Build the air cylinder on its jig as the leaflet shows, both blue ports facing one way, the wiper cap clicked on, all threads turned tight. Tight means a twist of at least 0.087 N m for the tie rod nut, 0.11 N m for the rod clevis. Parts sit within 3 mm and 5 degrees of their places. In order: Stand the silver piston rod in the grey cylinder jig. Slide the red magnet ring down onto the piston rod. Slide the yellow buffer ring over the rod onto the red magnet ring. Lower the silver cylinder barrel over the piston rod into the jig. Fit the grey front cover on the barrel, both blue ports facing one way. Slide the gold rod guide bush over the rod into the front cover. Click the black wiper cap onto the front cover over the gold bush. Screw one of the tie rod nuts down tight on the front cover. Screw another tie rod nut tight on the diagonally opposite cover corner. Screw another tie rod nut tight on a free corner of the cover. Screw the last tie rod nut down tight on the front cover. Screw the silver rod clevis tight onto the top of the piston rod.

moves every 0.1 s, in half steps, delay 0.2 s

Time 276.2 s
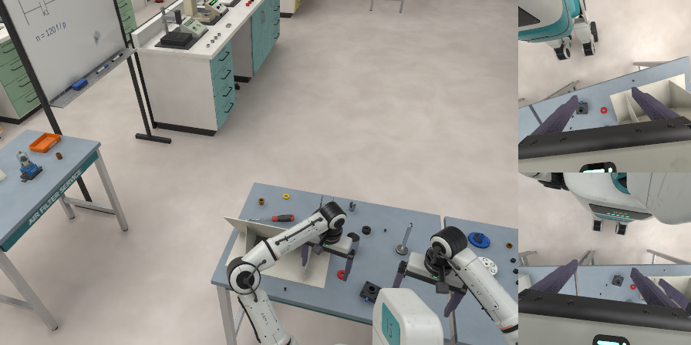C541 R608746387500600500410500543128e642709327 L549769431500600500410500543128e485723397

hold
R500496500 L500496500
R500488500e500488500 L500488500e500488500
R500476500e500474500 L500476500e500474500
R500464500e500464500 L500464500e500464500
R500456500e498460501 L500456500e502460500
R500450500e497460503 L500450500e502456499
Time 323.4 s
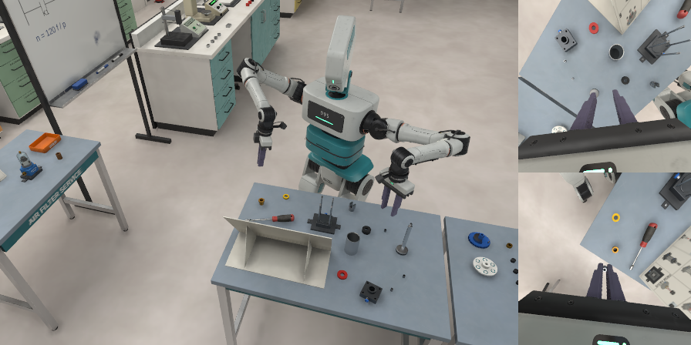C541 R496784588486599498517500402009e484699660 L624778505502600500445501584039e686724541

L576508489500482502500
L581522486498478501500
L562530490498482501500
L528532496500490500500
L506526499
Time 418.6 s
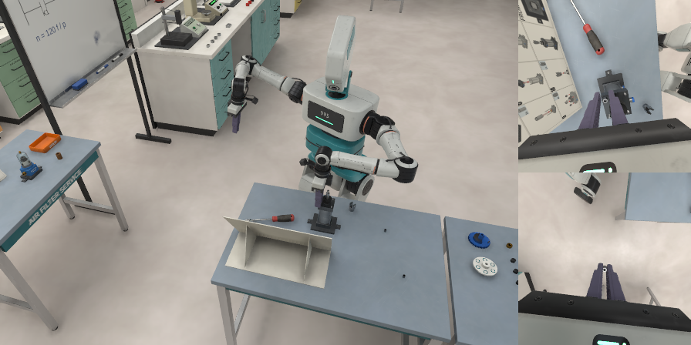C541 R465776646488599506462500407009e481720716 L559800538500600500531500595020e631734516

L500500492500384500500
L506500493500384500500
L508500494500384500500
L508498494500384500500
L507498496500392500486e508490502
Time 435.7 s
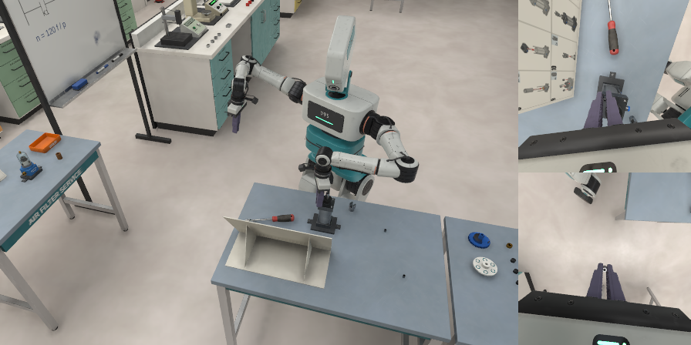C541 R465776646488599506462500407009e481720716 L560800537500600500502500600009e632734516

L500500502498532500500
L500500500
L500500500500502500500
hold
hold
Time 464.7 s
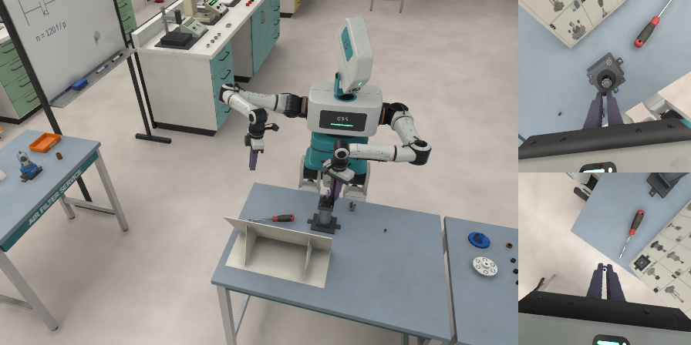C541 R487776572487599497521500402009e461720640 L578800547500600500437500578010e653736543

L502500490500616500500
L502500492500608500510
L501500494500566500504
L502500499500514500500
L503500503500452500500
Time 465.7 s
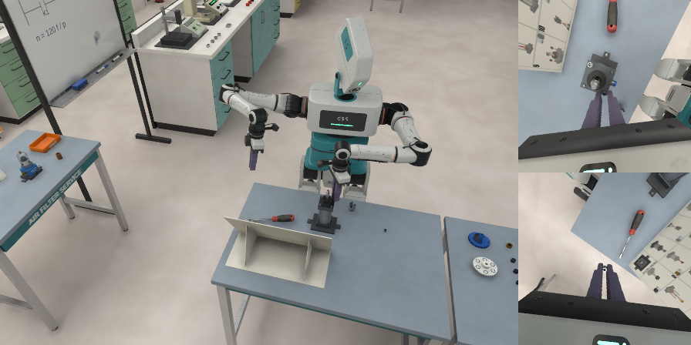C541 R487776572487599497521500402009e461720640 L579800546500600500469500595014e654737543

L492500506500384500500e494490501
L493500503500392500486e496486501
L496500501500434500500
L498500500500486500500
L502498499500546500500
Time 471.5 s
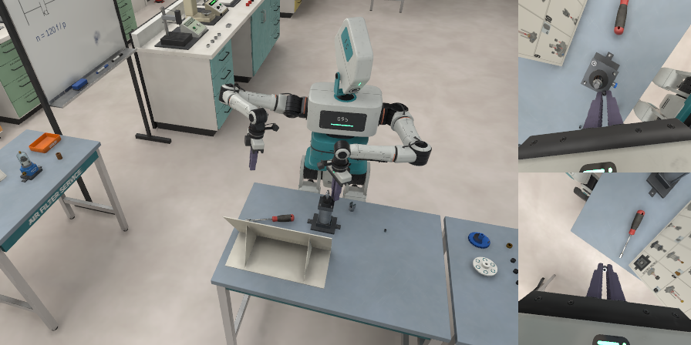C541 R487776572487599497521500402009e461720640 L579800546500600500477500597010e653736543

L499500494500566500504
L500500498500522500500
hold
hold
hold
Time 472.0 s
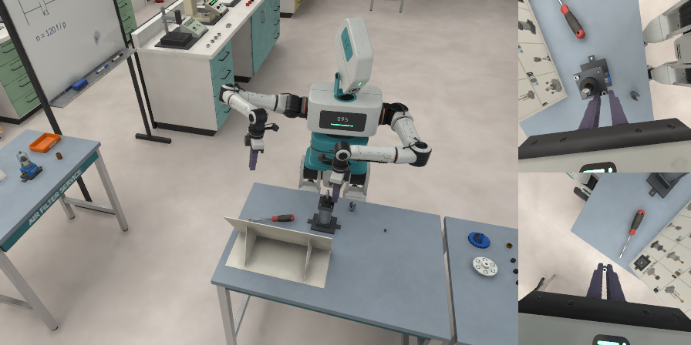C541 R487776572487599497521500402009e461720640 L579800545500600500539500592014e653737543

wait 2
L499500504500450500500
L500500508500400500500
L500500508500386500500
L498500508500384500500
L496500507500384500500
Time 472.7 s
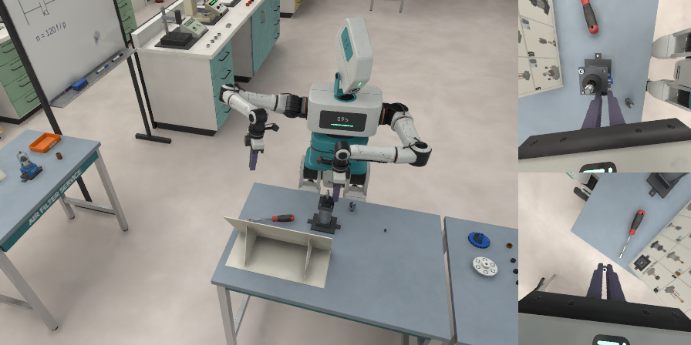C541 R487776572487599497521500402009e461720640 L579800546500600500502500600014e654737543

L494500509498384500500
L492500506500384500500
L493500504500392500486
L496500501500434500500e494492501
L498500500500486500500
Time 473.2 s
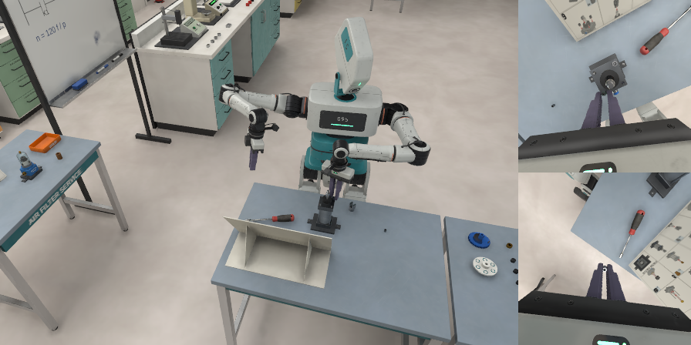C541 R487776572487599497521500402009e461720640 L577800548500600500407500536014e652736544

L502500499500546500500
L507500496500594500500
L508500494500614500500
L506500493500616500500
L504500493500616500500
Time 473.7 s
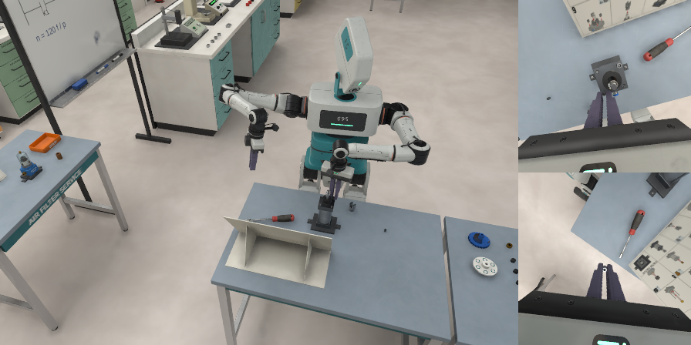C541 R487776572487599497521500402009e461720640 L578800548500600500415501552009e652736544

L502500490500616500500
L500500490500616500500
L498500491500608500510
L499500496500566500505
L498500500500514500500
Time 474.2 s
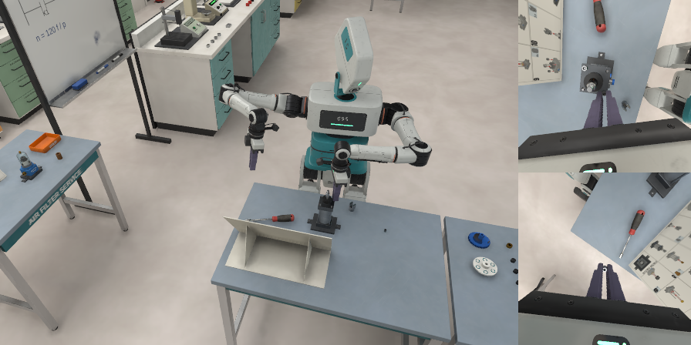C541 R487776572487599497521500402009e461720640 L579800545500600500510500599009e654737543

L501500504500454500500
L501500506500406500500
L500500508500386500500
L498500510500384500500e496486501
L496500507500384500500e494490501
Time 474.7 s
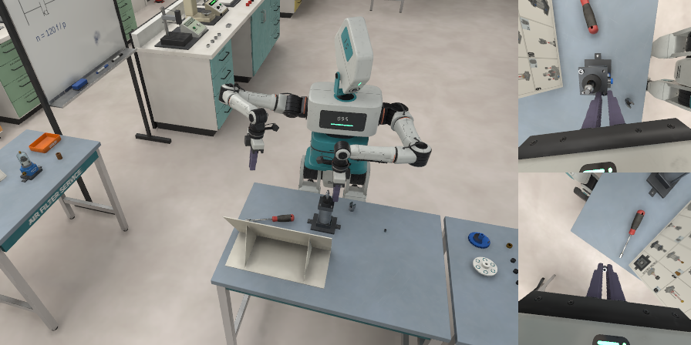C541 R487776572487599497521500402009e461720640 L579800546500600500502500600014e654737543

L494498507500384500500e494492501
L494500507500384500500
L493500504500392500486
L496500501500434500500
L500500500500486500500
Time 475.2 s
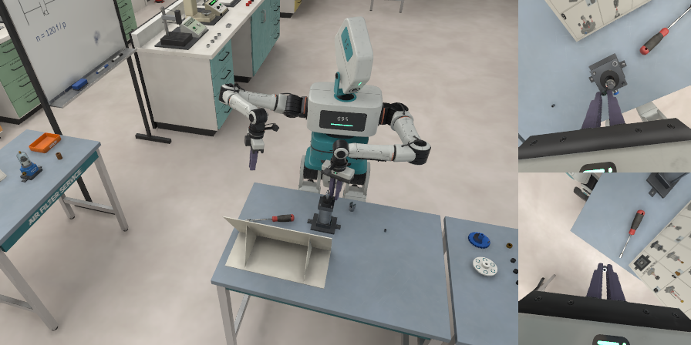C541 R487776572487599497521500402009e461720640 L577800548500600500407500537014e652735544

L502500499500546500500
L507500496500594500500
L508500494500612500500
L506500493500616500500
L504500491500616500500
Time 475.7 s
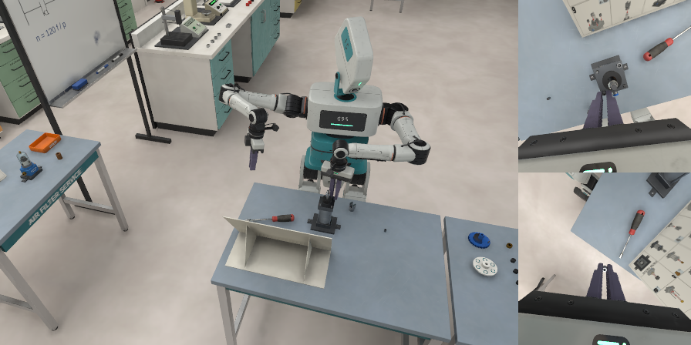C541 R487776572487599497521500402009e461720640 L578800547500600500421500562010e653736544

L502500490500616500500
L500500490500616500500
L498500491500608500510
L499500496500566500504
L499500498500522500500
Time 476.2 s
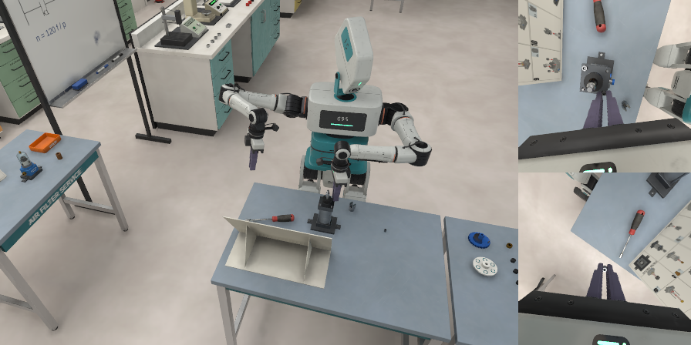C541 R487776572487599497521500402009e461720640 L579800545500600500510500600010e654737543

hold
hold
hold
hold
hold
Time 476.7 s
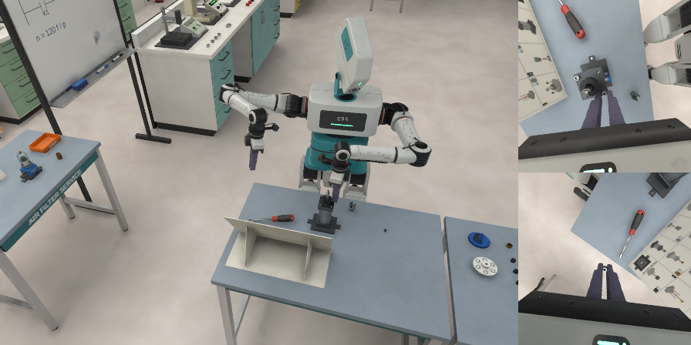C541 R487776572487599497521500402009e461720640 L578800545500600500538500592014e653737543

L501500504500450500500
L502500509500400500500
L502500509500386500500
L498500508500384500500
L496500509500384500500
L494500509500384500500
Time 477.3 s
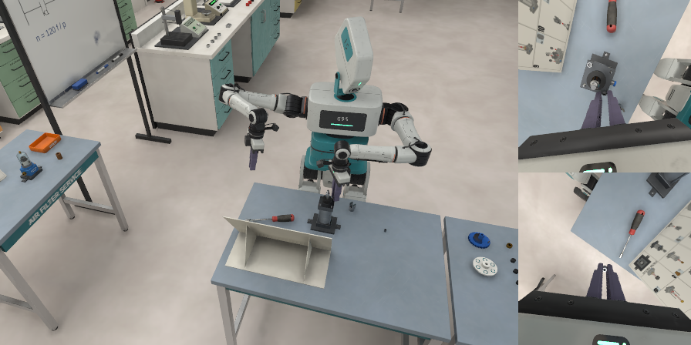C541 R487776572487599497521500402009e461720640 L579800546500600500459500591014e653737543

L493500504500384500500e494490501
L493500503500392500486
L495500503500434500500
L500500502500486500500
L504500499500546500500
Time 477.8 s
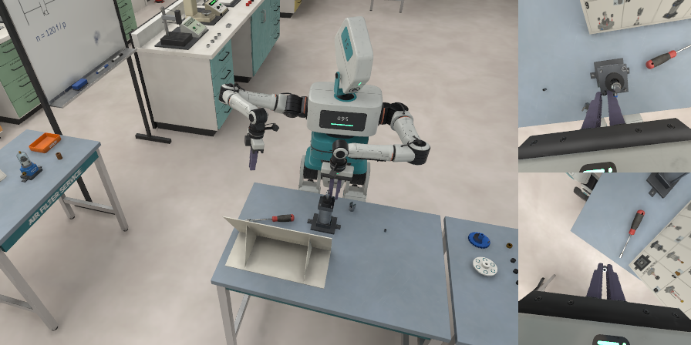C541 R487776572487599497521500402009e461720640 L577800548500600500402500522014e652735544

L507500496500594500500
L508500494500614500500
L506500493500616500500
L504500491500616500500
L502500490500616500500
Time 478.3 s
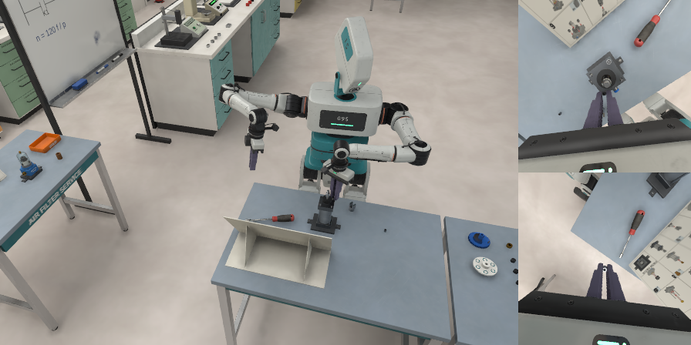C541 R487776572487599497521500402009e461720640 L578801547500600500446500584010e653737543

L500500490500616500500
L498500491500608500510
L499500496500566500504
L498500500500514500500
L501500504500454500500
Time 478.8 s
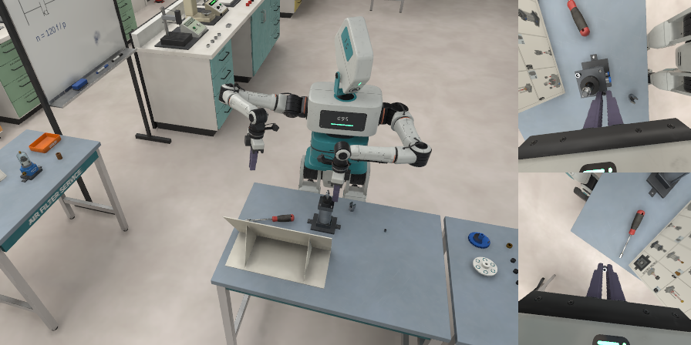C541 R487776572487599497521500402009e461720640 L579801545500600500535500594010e654738543

L502500509500406500500
L500500508500386500500
L498500508500384500500e496486501
L496500507500384500500e496486501
L494498507500384500500e494494501
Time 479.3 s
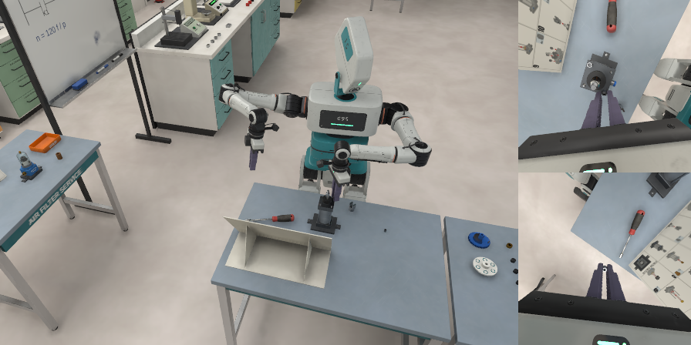C541 R487776572487599497521500402009e461720640 L579801546500600500469500595014e653737543

L492500506500384500500
L493500504500392500486
L496500501500434500500
L498500500500486500500
L504500499500546500500
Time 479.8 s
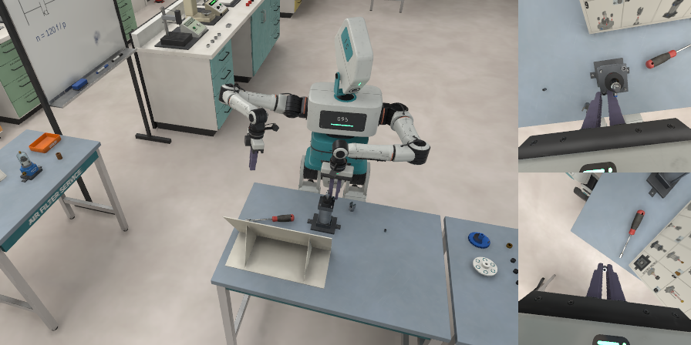C541 R487776572487599497521500402009e461720640 L577800548500600500402500522013e652735544

L507500496500594500500
L508500494500614500500
L506500493500616500500
L504500493500616500500
L502500490500616500500
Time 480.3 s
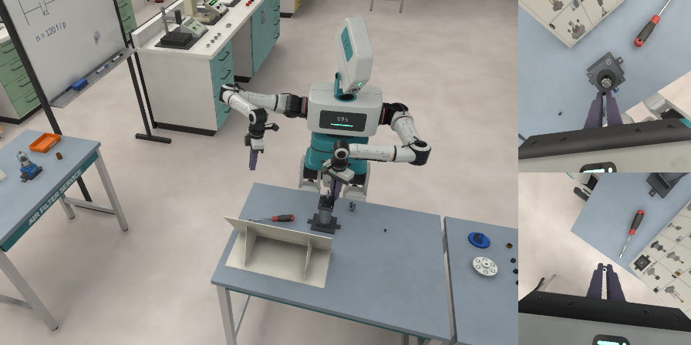C541 R487776572487599497521500402009e461720640 L578800547501600500437500578009e653736543

L500500492500616500500
L498500491500608500510
L499500496500566500505
L499500498500522500500
L500500500
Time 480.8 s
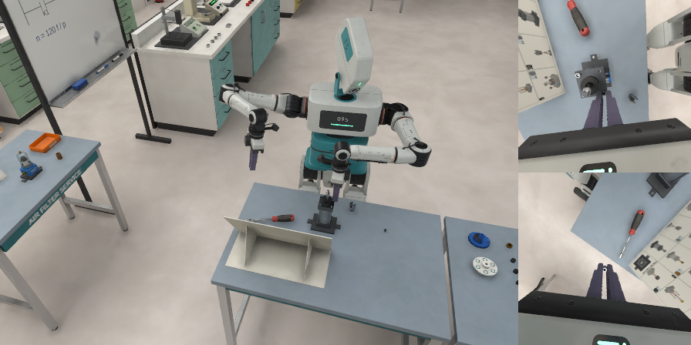C541 R487776572487599497521500402009e461720640 L579800545500600500537500593009e653738543

hold
hold
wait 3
L501500504500450500500
L501500506500400500500
L500500508500386500500
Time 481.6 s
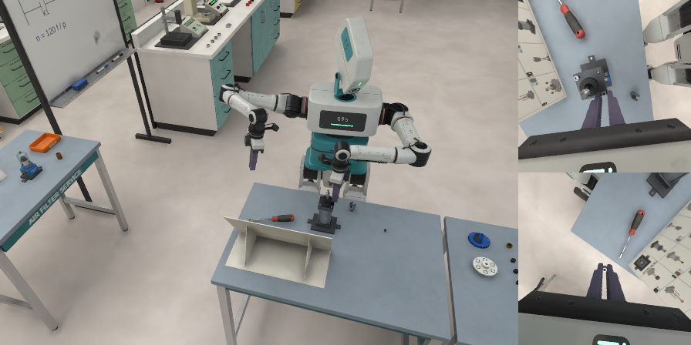C541 R487776572487599497521500402009e461720640 L579800545500600500539500592014e653738543

L498500508500384500500
L496500507500384500500
L494500507498384500500e494488501
L492500506498384500500e494488501
L493498504500392500486e494492501
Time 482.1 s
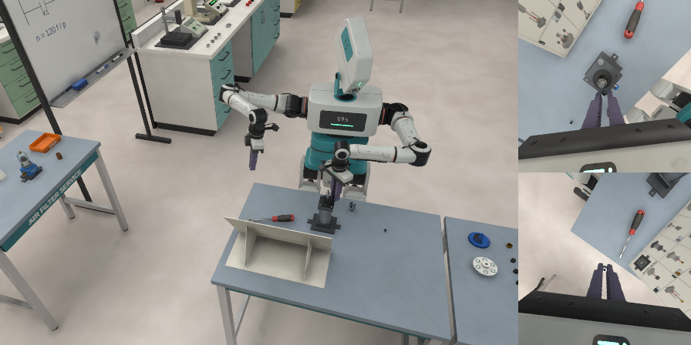C541 R487776572487599497521500402009e461720640 L578801547500600500440500580014e653737543

L496500501500434500500
L500500500500486500500
L504500499500546500500
L507500497500594500500
L507500496500614500500
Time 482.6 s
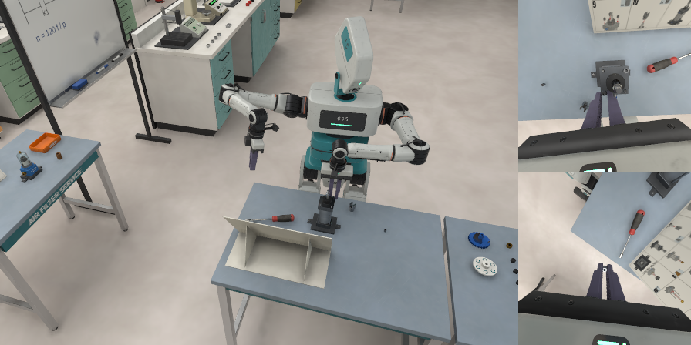C541 R487776572487599497521500402009e461720640 L577800548501600500402501520010e652735544

L508500494500616500500
L506500493500616500500
L504500491500616498500
L502500490500616498500
L500500492500608500510
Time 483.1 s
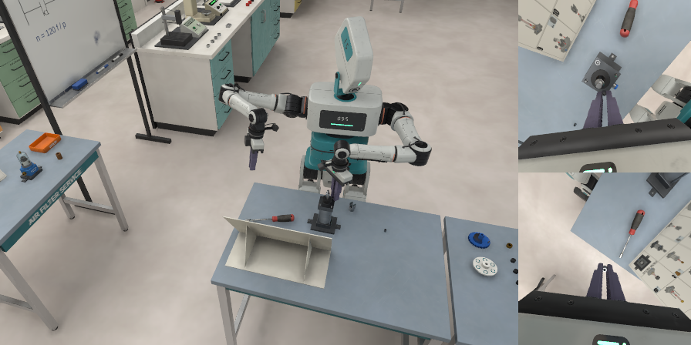C541 R487776572487599497521500402009e461720640 L579801546500600499477501597010e654737543

L501500494500566500504
L502500499500514498500
L501500502500454498500
L501500506500408500500
L500500510500388500500
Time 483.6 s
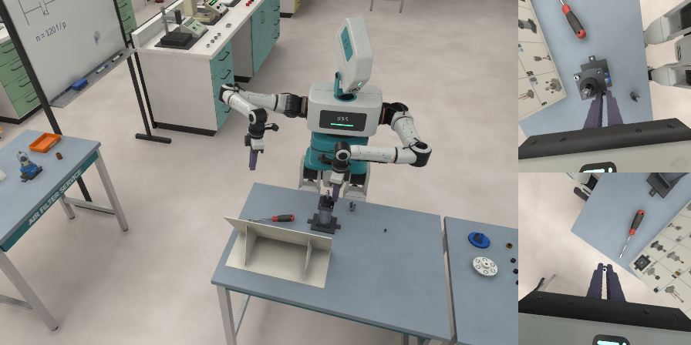C541 R487776572487599497521500402009e461720640 L579801545500600500536500593018e653738543

L498500510500384500500
L496500507498384500500
L494500507498384500500e494490501
L492498506500384502500e496486501
L493498504500392502486
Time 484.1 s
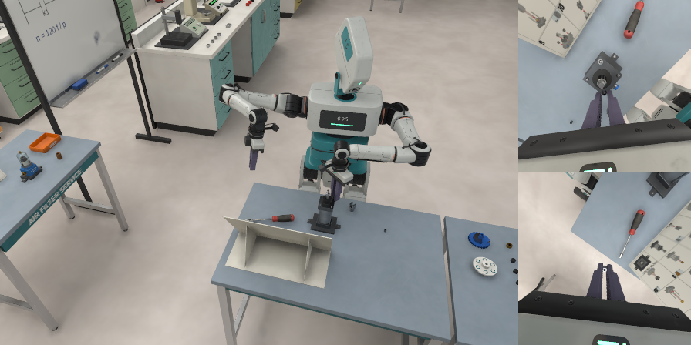C541 R487776572487599497521500402009e461720640 L578801547501600500440501580014e653737543

L496500501500434500500
L498500500500486500500
L502500499500544500500
L507500497500590500500
L507500496500610498500
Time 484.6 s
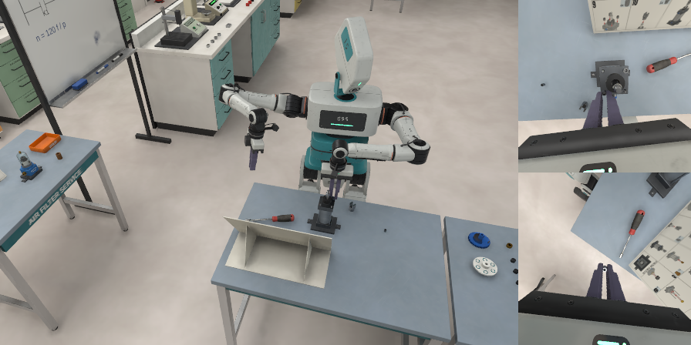C541 R487776572487599497521500402009e461720640 L577800548500600499402500520010e652735544

L508500494500612498500
L506500493500612500500
L504500491500614500500
L502500490500614498500
L502500492500604498510
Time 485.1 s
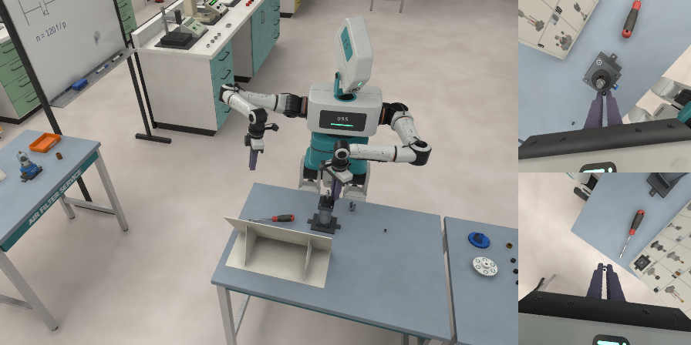C541 R487776572487599497521500402009e461720640 L578800546500600500462500592009e653736543

L501500494500566500505
hold
hold
hold
hold
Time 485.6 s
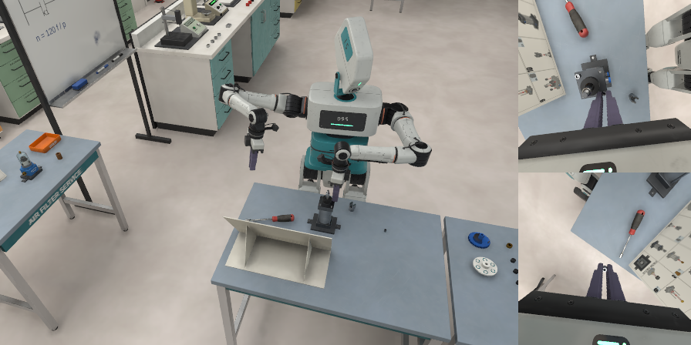C541 R487776572487599497521500402009e461720640 L579800545500600500532500595009e654737543

hold
L499500504500460500500
L499500506500418500500
L499500506500406500500
L499500506500406500500
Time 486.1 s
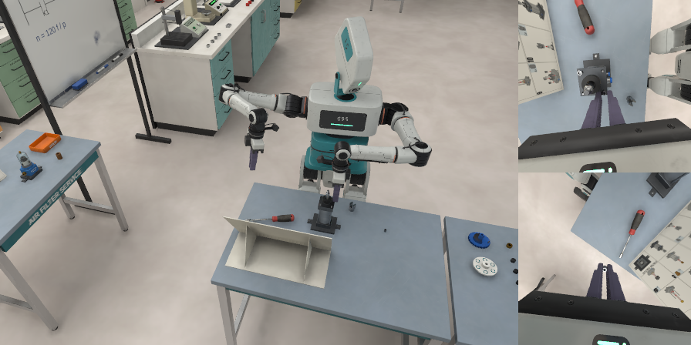C541 R487776572487599497521500402009e461720640 L579800545500600500511500599014e654737543

L497500505500404500500
L497500505500412500486
L497500503500446500500
L498500501500488500500
L500500498500534500500
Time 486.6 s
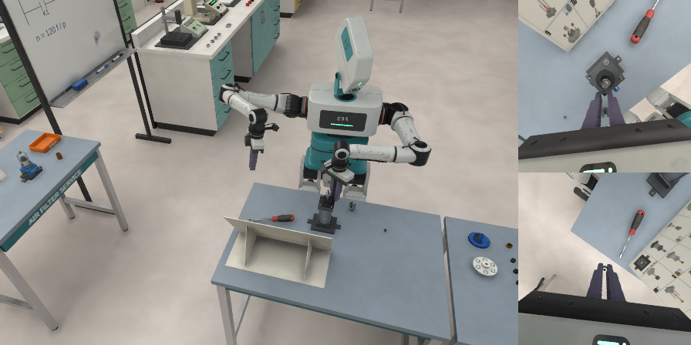C541 R487776572487599497521500402009e461720640 L578801547500600500431500573014e653737543

L503500495500570500500
L504500493500584500500
L504500493500584500500
L501500494498574500500
L501500494498562500500
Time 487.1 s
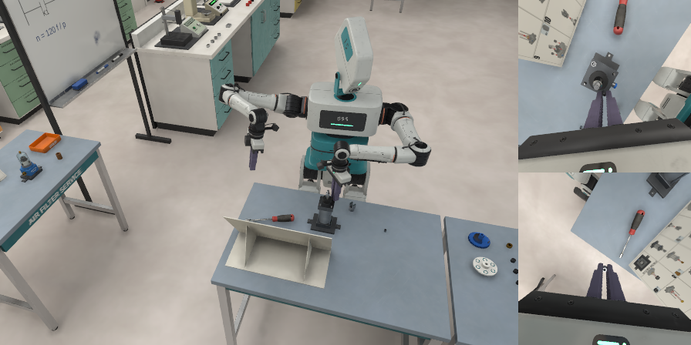C541 R487776572487599497521500402009e461720640 L578801546500600500475500597009e653737543

L501500494500558500500
L501500496500554500500
L501500496500534500500
L500500498500514500500
hold
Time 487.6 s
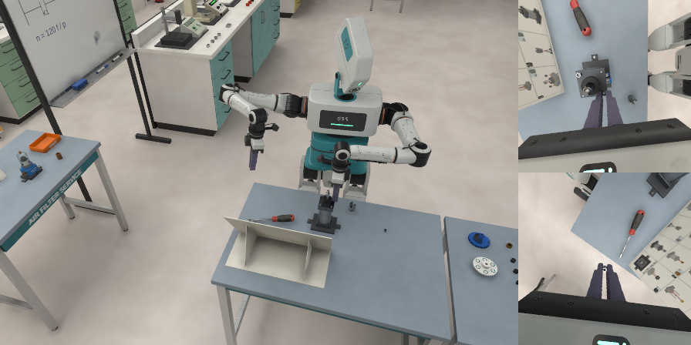C541 R487776572487599497521500402009e461720640 L578801545500600500529500596010e653738543

hold
L500500500498500500510
L500500500498500500504
hold
hold
hold
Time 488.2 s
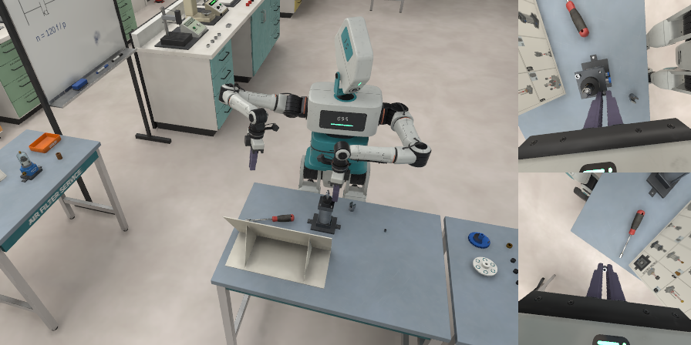C541 R487776572487599497521500402009e461720640 L578801545500600499531500595009e653738543

L500500500
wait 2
L499500504500454500500
L501500506500408500500e502490500
L499500506500392500500
L497498505500390500500
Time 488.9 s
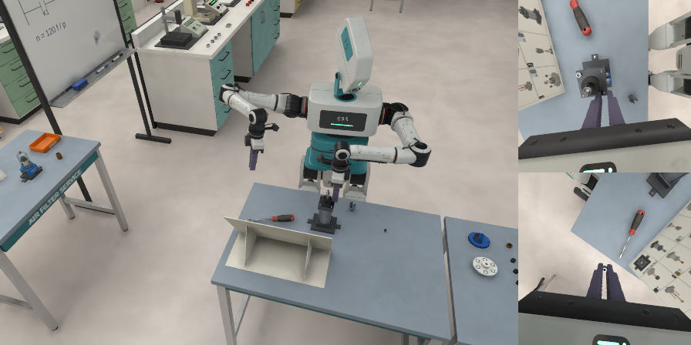C541 R487776572487599497521500402009e461720640 L578801545500600499518501598014e653738543

L497498505500392502500
L497500505500400502486
L497500503500438500500
L500500502500482500500
L502500499500520500500
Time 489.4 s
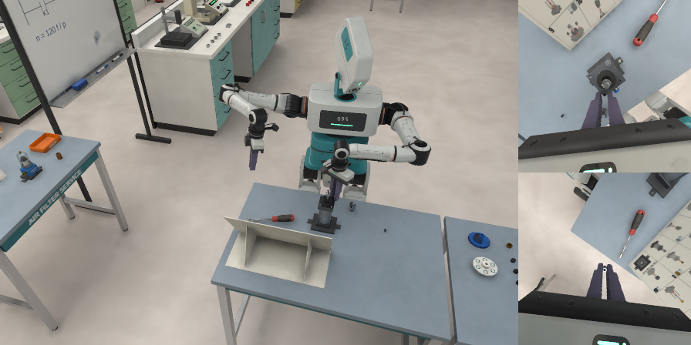C541 R487776572487599497521500402009e461720640 L578800547500600499426500567014e653736543

L503500497500544500500
L503500497500552498500
L503500497500548498500
L502500499500530500500
L502500499500512500500
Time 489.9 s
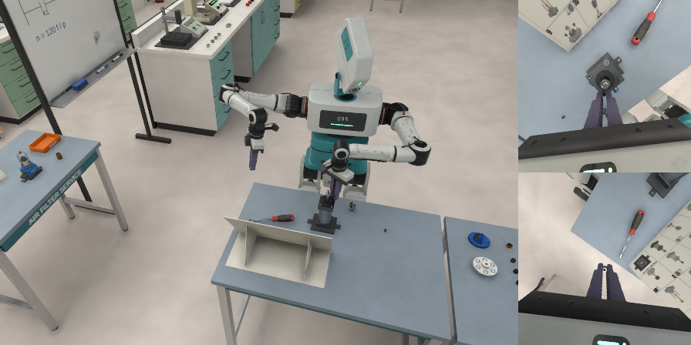C541 R487776572487599497521500402009e461720640 L578800547500600500438500578009e653736543

hold
hold
L503500497500532500500
L503500497500558500500
L503500497498542500500
